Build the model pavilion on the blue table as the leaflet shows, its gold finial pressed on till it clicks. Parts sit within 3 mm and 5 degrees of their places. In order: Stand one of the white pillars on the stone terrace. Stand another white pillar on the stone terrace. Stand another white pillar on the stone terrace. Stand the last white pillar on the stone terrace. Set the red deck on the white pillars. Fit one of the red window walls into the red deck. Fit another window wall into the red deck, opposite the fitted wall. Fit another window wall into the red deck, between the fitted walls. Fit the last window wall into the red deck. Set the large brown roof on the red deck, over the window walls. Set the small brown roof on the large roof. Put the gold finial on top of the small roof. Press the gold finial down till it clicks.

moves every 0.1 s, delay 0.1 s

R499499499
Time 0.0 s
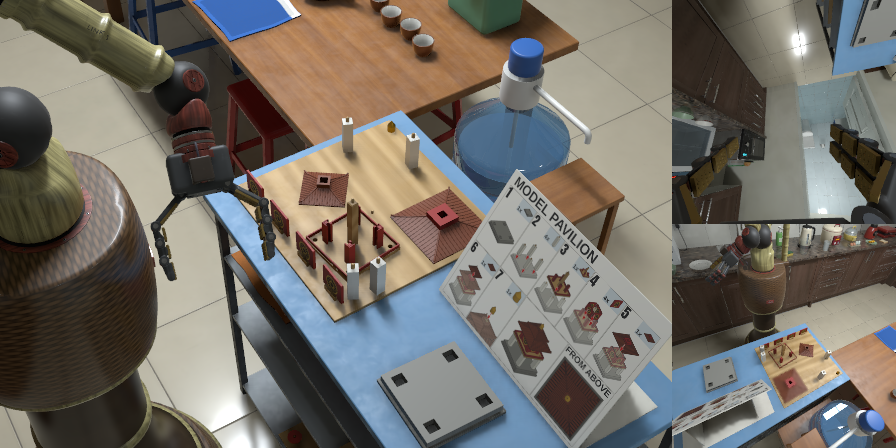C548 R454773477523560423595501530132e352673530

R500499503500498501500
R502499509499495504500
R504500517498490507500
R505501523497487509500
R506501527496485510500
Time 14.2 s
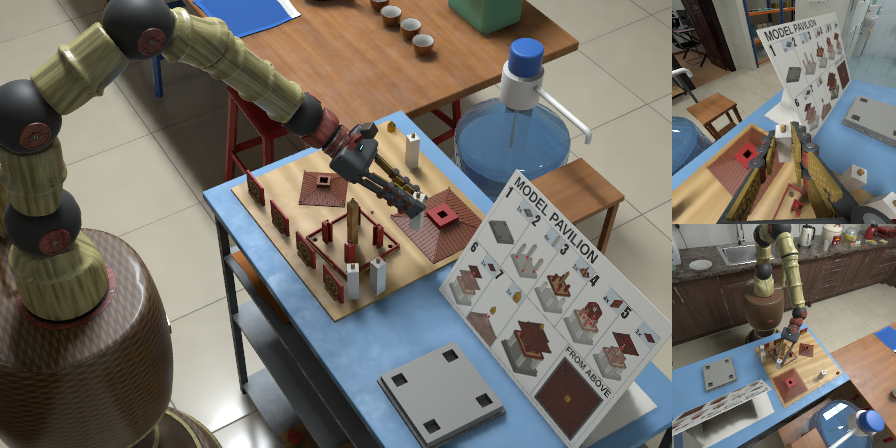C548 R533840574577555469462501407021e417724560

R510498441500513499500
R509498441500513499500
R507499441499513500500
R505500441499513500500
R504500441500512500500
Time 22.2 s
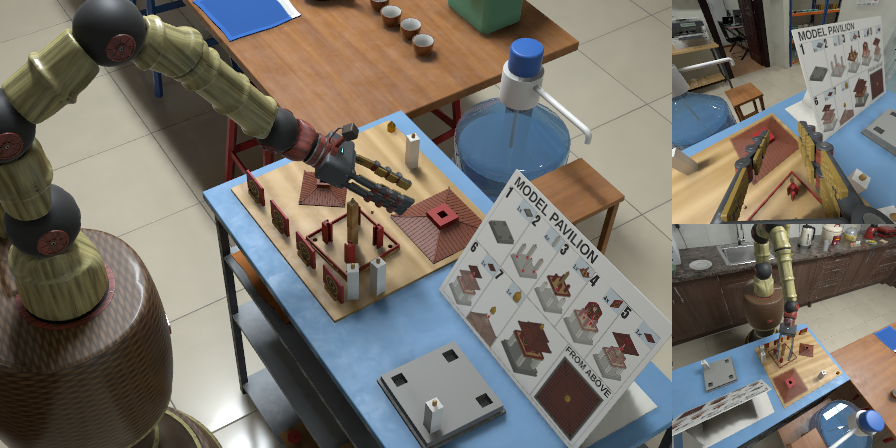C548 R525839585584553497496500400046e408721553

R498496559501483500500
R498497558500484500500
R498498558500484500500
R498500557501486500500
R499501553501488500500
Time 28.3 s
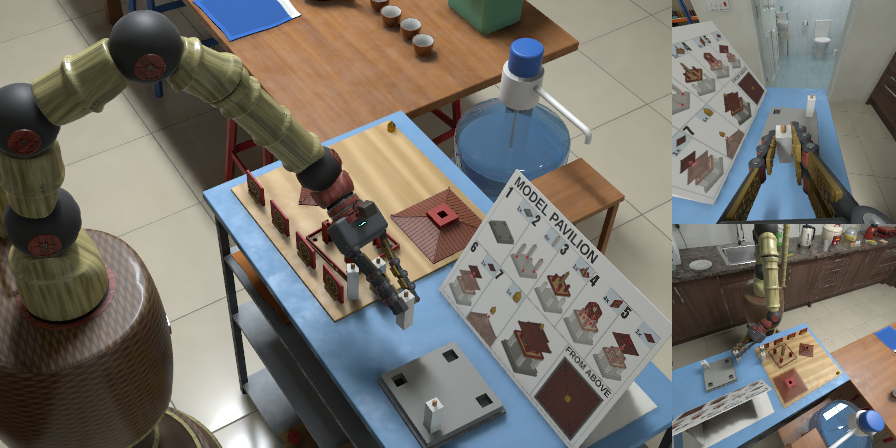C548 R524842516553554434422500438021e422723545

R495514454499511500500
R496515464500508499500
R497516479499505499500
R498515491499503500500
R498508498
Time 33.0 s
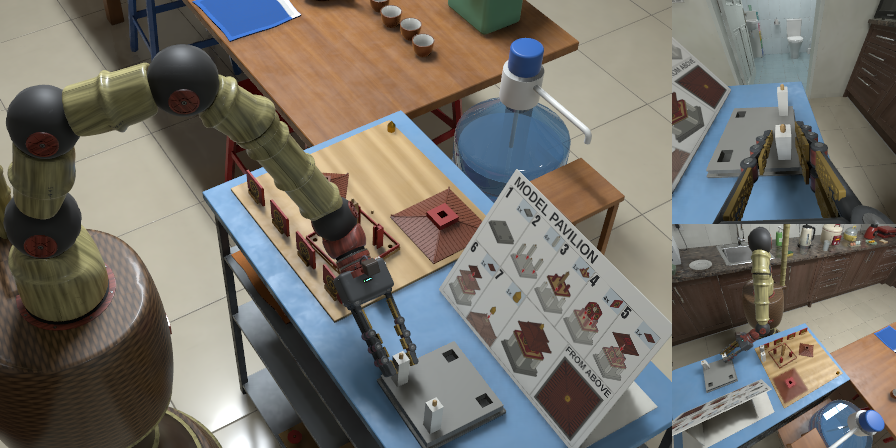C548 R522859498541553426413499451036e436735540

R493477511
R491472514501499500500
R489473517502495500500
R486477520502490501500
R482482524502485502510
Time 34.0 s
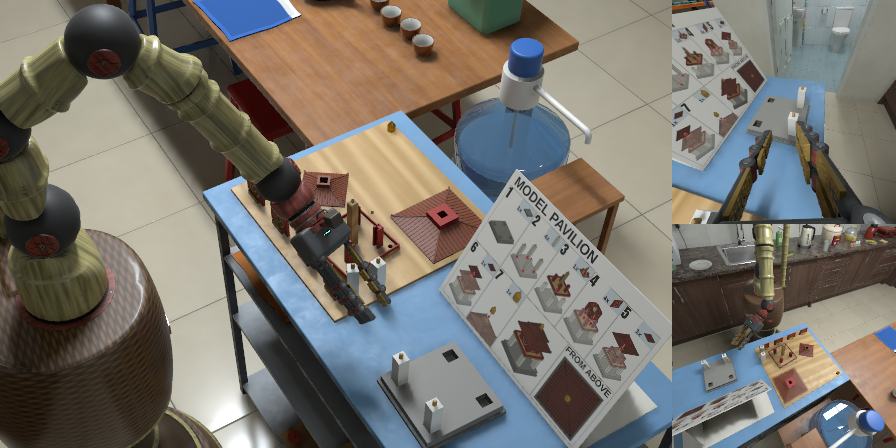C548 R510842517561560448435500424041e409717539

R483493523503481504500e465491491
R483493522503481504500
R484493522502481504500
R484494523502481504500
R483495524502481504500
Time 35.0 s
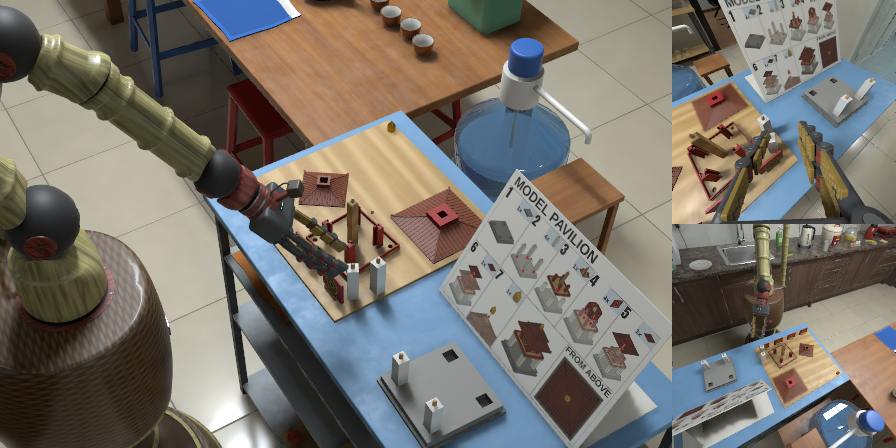C548 R493838542571570497495501400046e375712531

R495507515500491502500
R501510508500495501500
R503508503
R502504500501499500500
R500499499
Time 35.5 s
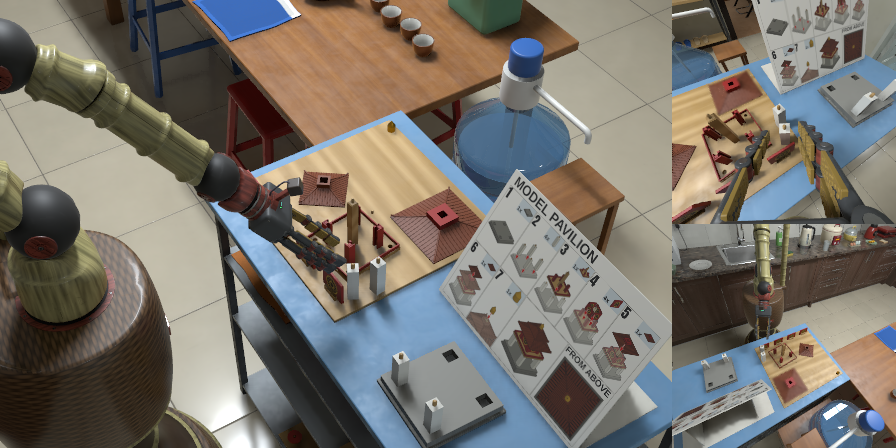C548 R492842548569572504506500400046e372717531

hold
hold
hold
hold
R500499498
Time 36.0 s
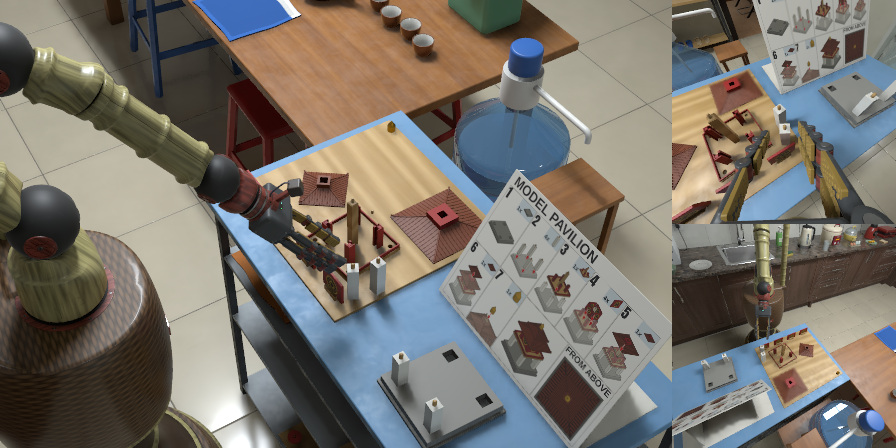C548 R492842548569572505506501400046e371718531

R500499498
hold
hold
R504507500
R509515500
R513523500
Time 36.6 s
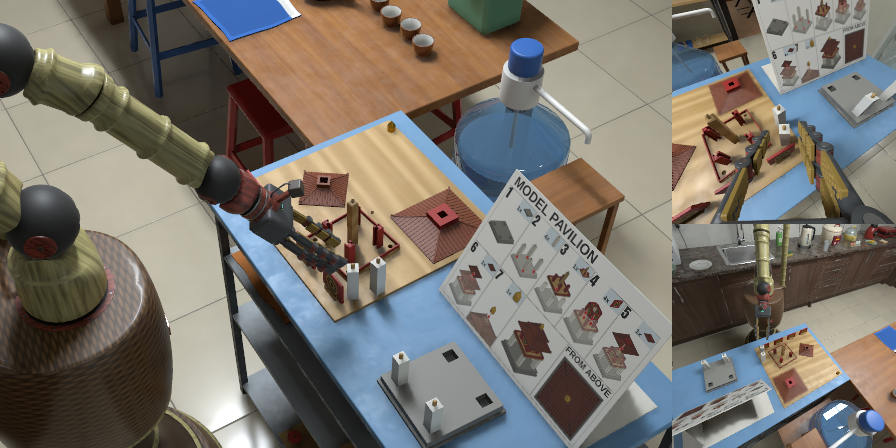C548 R492843547569572505506501400046e372719531

R515525500
R513525500
R511520500
R507514499
R504508499500500500467
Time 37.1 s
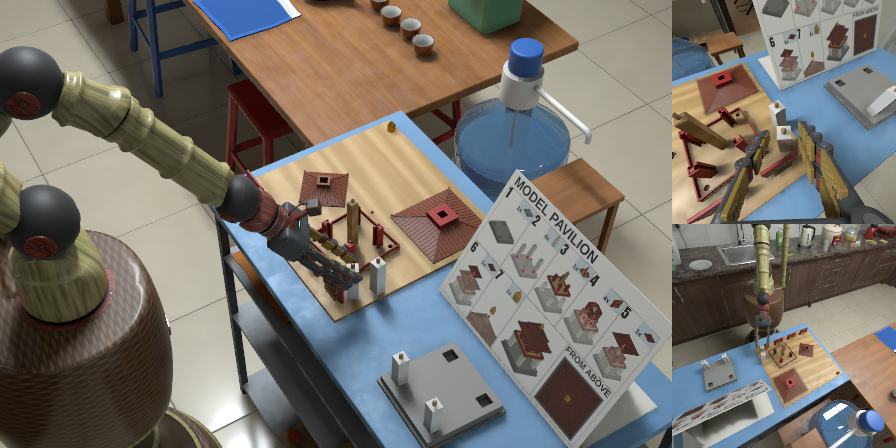C548 R500856548569572505506501400046e379731532

R502504500
R501501500
hold
hold
hold
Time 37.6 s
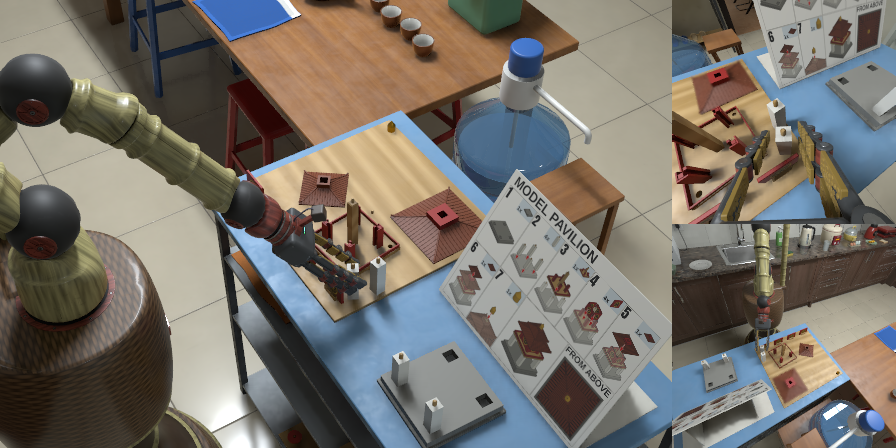C548 R501859548569573505506501400043e381734532

hold
hold
hold
R500490499
R500482499
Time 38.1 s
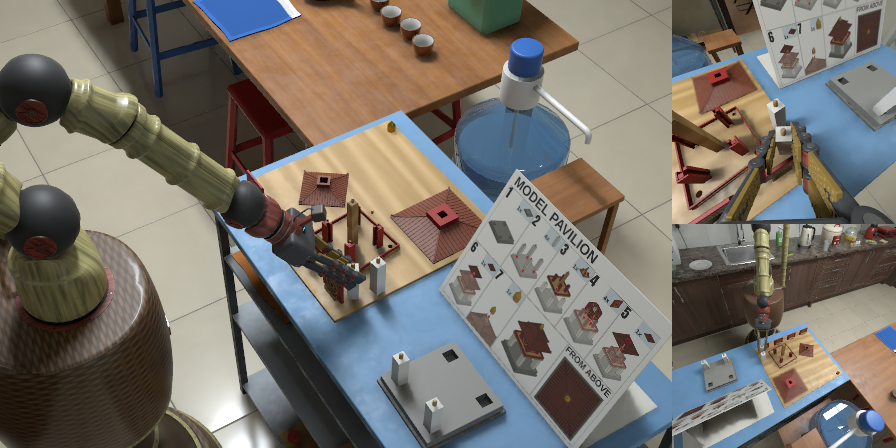C548 R501859548569572505506501400021e381734532

R504478495500502499500
R509481489500505500500
R519484479500509500500
R528485470500513500500
R533489464500517500500
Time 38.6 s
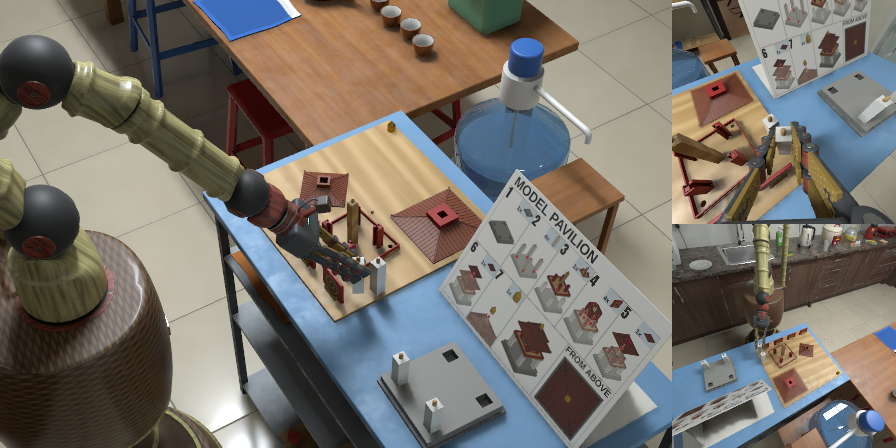C548 R505850544569572501500501400021e386724533

R534490463500519500500
R533492464499519499500
R532493465499519499500
R530494466499520499500
R529494467500520500500
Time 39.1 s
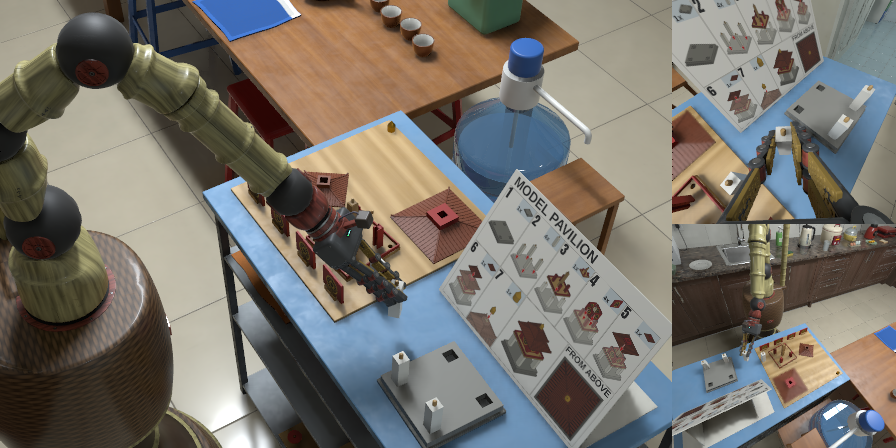C548 R523846526566573480470501405021e409716534

R529495468499520500500
R529496468499519499500
R529497468499519499500
R529497467500519499500
R531497467500519499500
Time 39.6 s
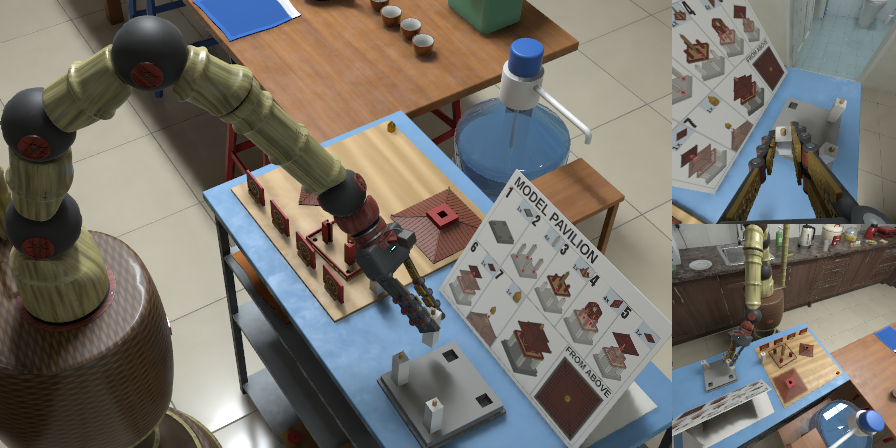C548 R538846510555573459439500420021e428718533

R532499465500519499500
R532501466499518500500
R530503468499516500500
R525505473499512499500
R518506479499508498500
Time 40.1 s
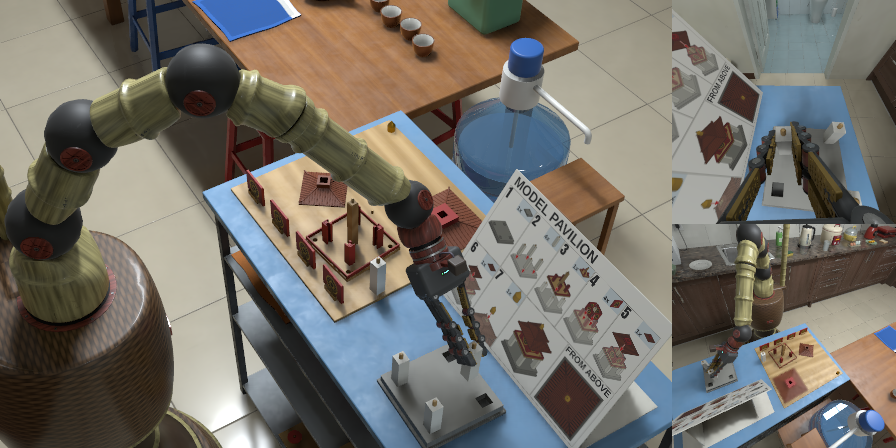C548 R555847493538573443417500444021e446729530

R509508489499505499500
R503509496
R500506500
R499501500500500499500
R499497500
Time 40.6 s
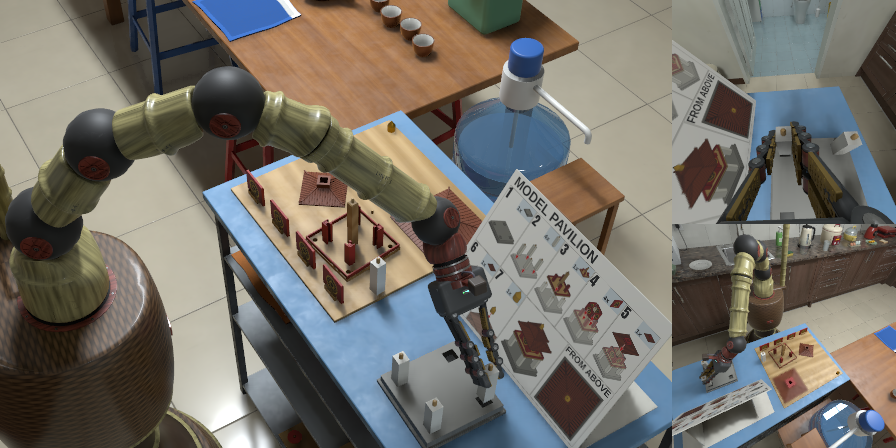C548 R560852487533572440413500451021e453737529

hold
hold
hold
R499498502
R498497502
hold
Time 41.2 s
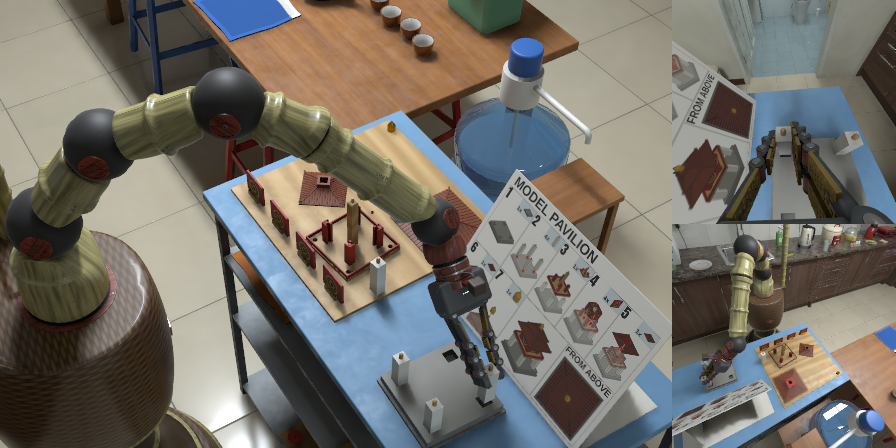C548 R561852487534572440413500451021e453737529

hold
hold
R499500500
R498502500
R498503500
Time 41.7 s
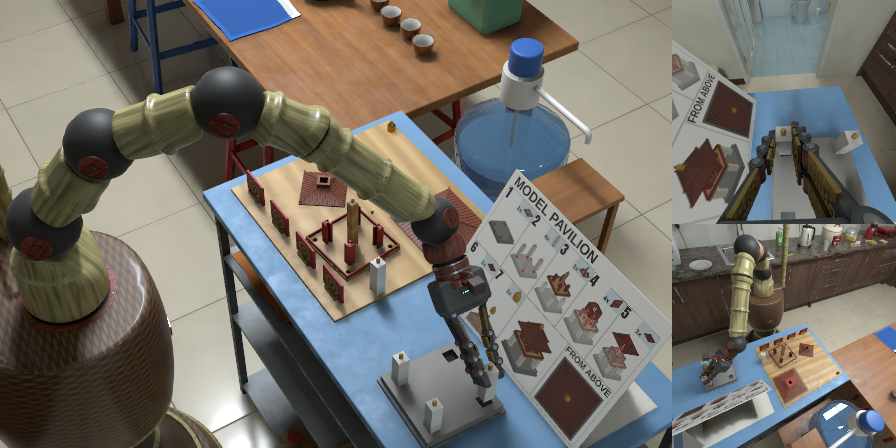C548 R560852487534572440413500451021e453737529

R498503501
R499503501
R499504501
R499504500
R498504500
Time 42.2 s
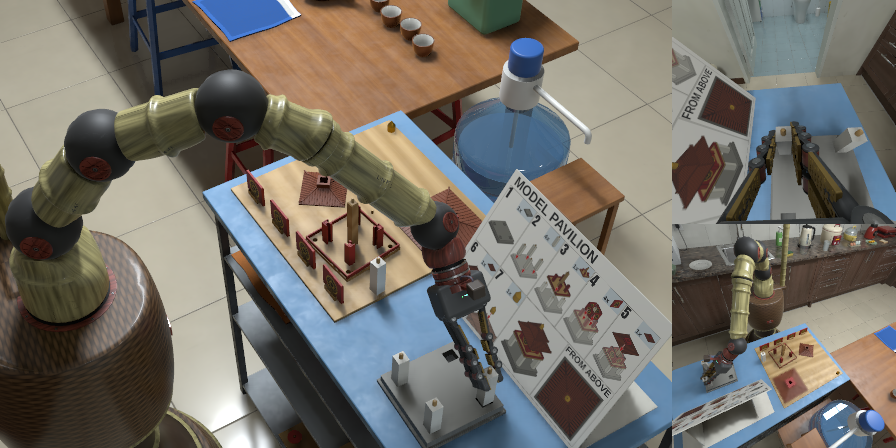C548 R560855487534572440413500451021e454738529

R498506500
R498508501
R499506501
R499503501
hold
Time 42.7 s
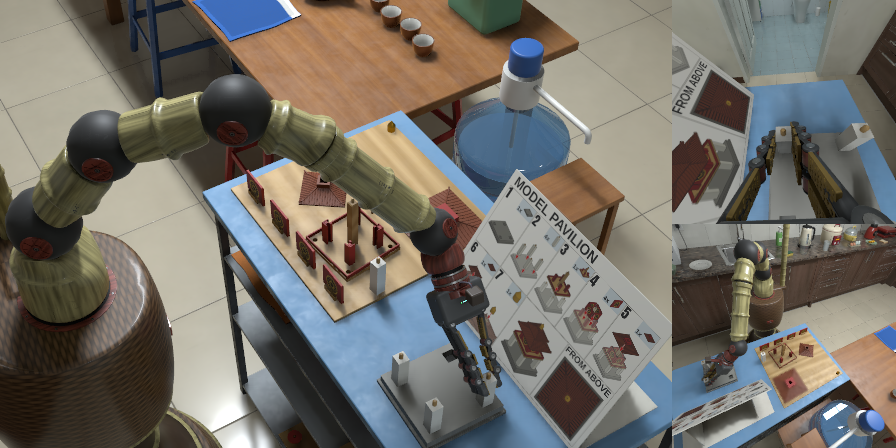C548 R560859487534572440413500451021e456740529

hold
R498499500500500500515
R498498500
hold
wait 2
R499497501
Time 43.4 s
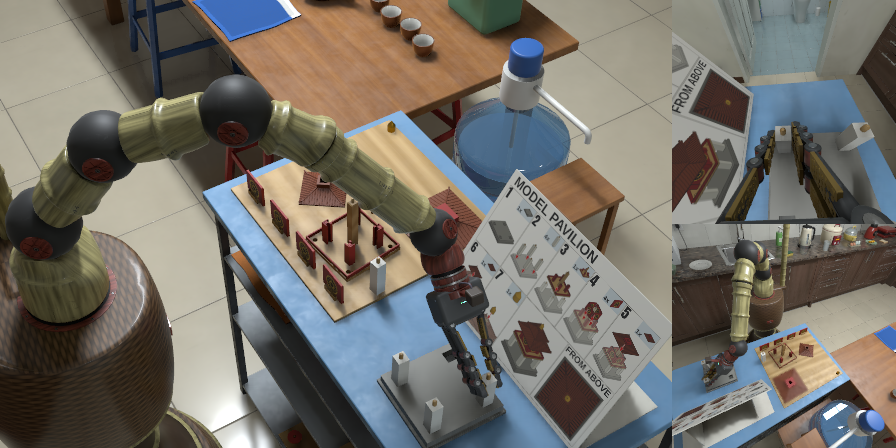C548 R560859487534572440413500451028e456741529

hold
hold
hold
R496490504
R494481508
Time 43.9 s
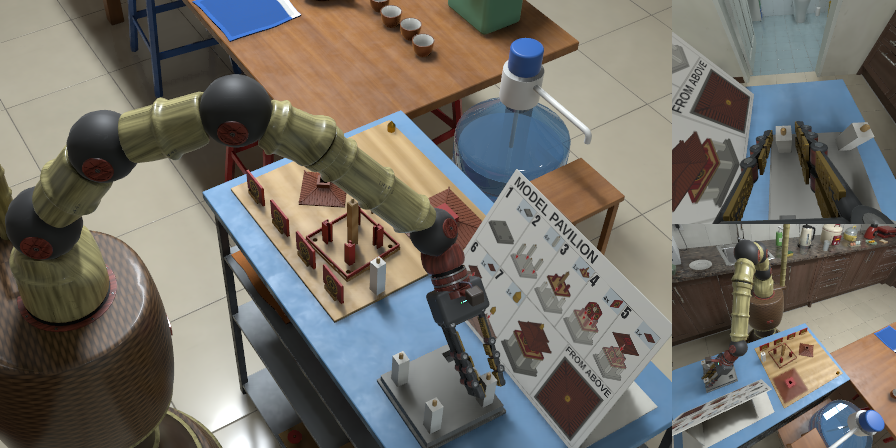C548 R560859487534572440413500451036e456741529

R492473512500499500500
R490472514500497500500
R486476517501493500500
R482482519501488501510
R479486520502484502500
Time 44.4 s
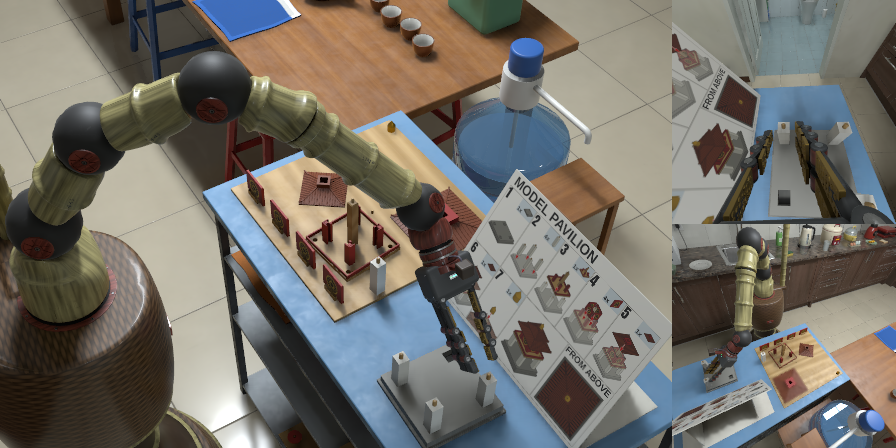C548 R555848494538573443416500445036e448732531

R478489521503482503500
R478491520504482503500
R479492519504481504500
R480493518504481504500
R480493518503481504500
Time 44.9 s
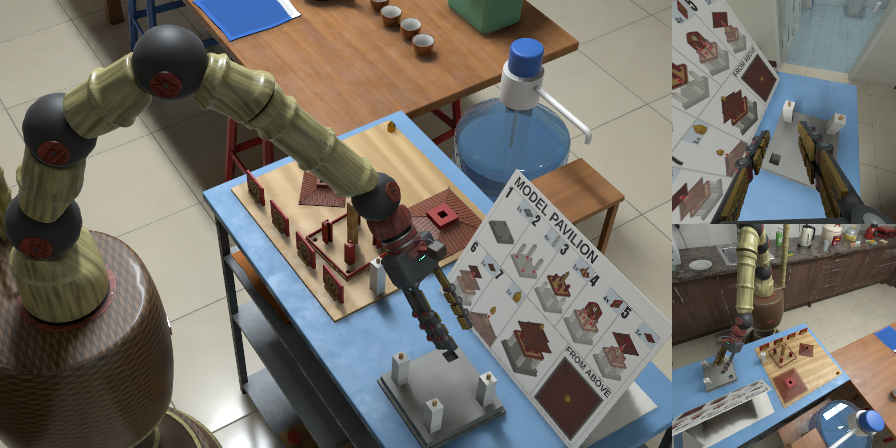C548 R545843504550577461438500422046e434719530

R481494518503482504500
R481494518502481504500
R481495517502481503500
R481495517501481502500
R481495517500481500500
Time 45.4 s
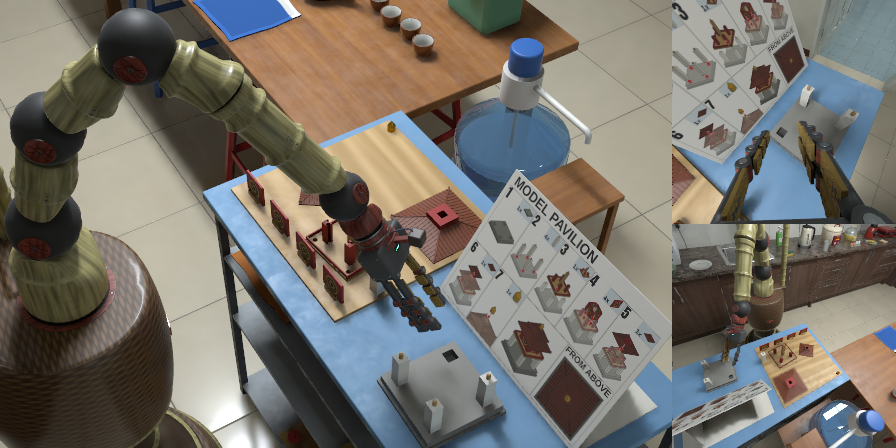C548 R536841513555581481467501406046e424711528

R481496517500481499500
R481496517500481497500
R482497517500481496500
R481497517500481495500
R481497517501482494500
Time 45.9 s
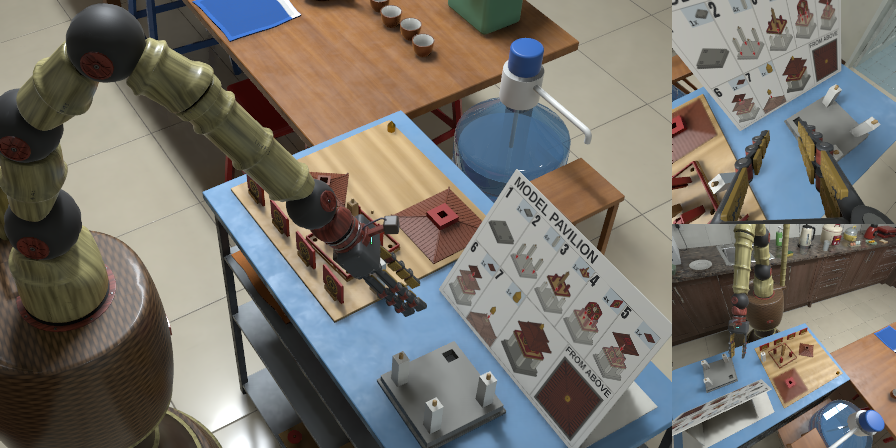C548 R527839521562579500500500400046e413708526

R482497517501482493500
R482497518502483492500
R482496518502483492500
R482497518503483492500
R481497518503482492500
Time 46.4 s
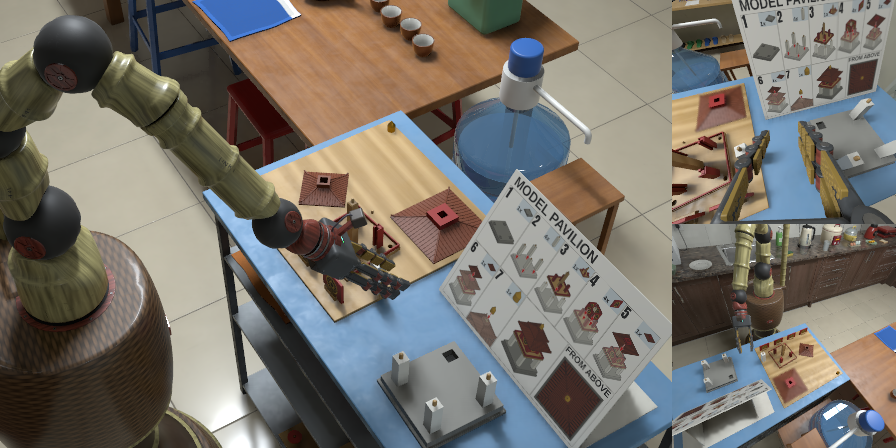C548 R518838530568570522530500405046e402712525

R480499519504482492500
R480499521504483493500
R479501521504484494500
R483502520503486496500
R487505518503489497500
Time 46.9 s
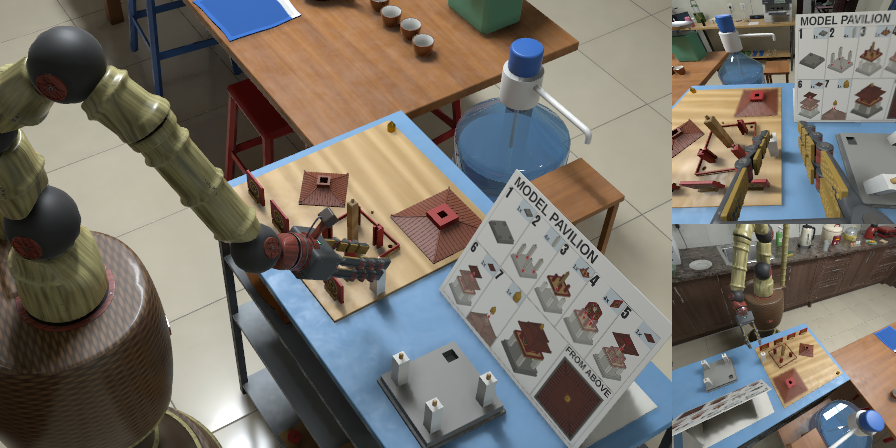C548 R508838540566559546557500418046e399714523

R494508513502493499500e515506496
R499510508501496500500e515507497
R501506504e511505498
Re505503499
R499497500500500499500
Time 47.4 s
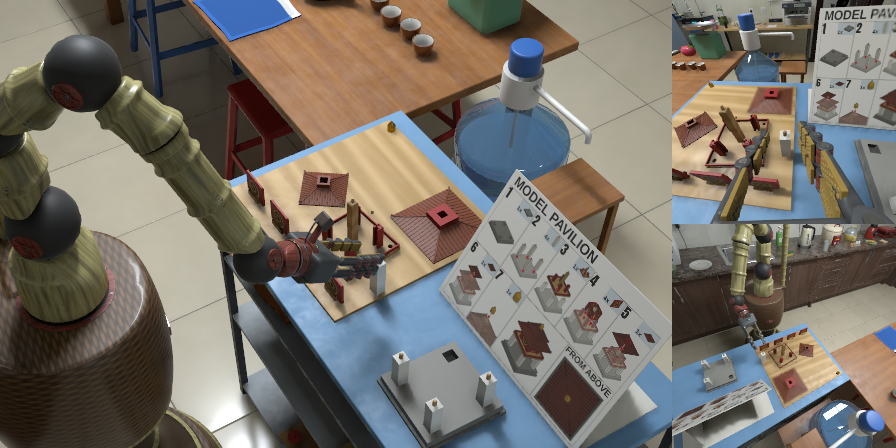C548 R507843545563557553564501423046e404717521

hold
hold
hold
hold
R502506502
R506515505
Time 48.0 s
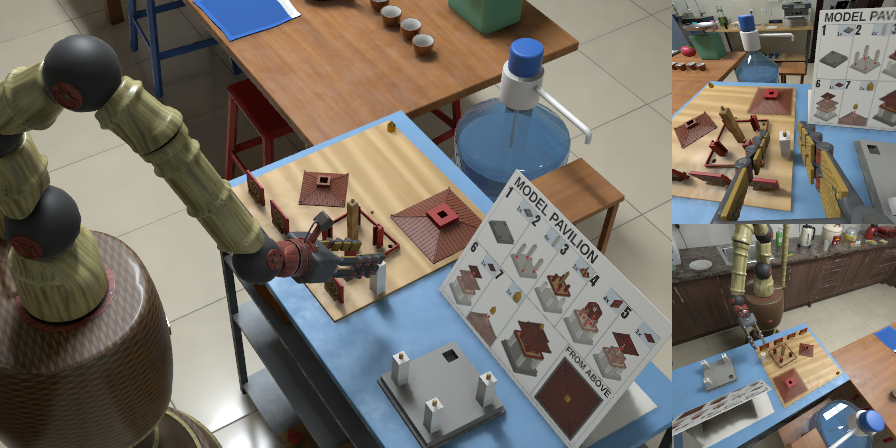C548 R507842545563557553564501423046e405717521

R509524509500501500500
R511526510
R509524509
R507519507
R504514505
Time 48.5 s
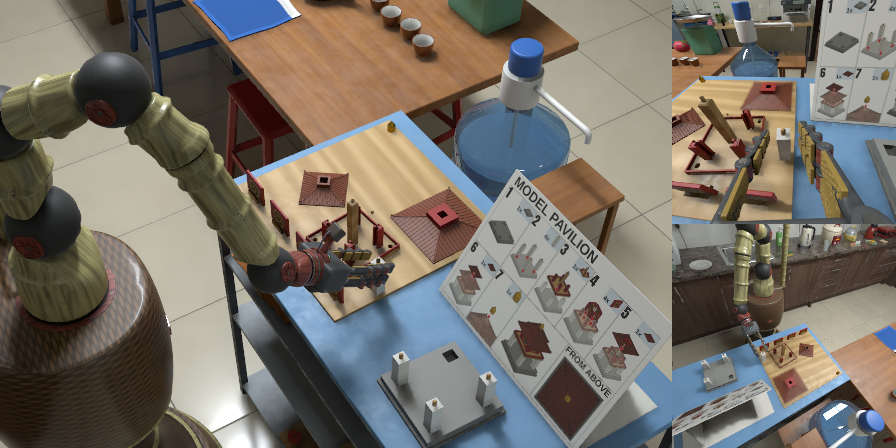C548 R512855549563557553564501423046e414725521

R503508504500500500467
R501504502
R500501501
hold
hold
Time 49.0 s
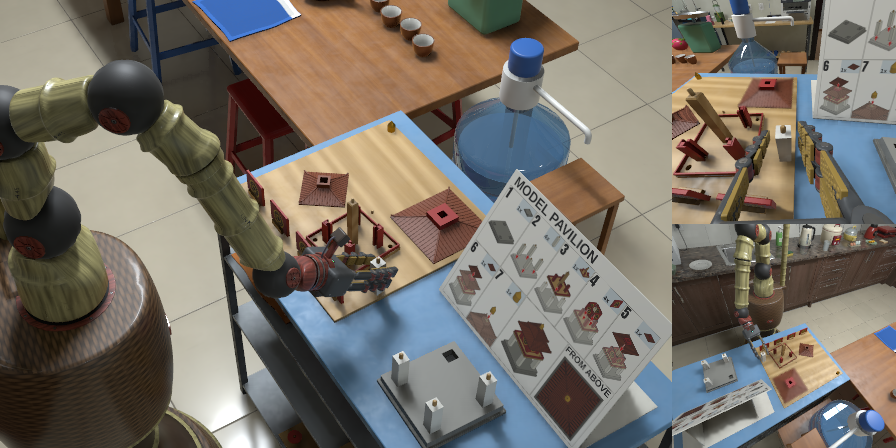C548 R513859550563557553564501423043e418728522

hold
hold
hold
hold
R499489500
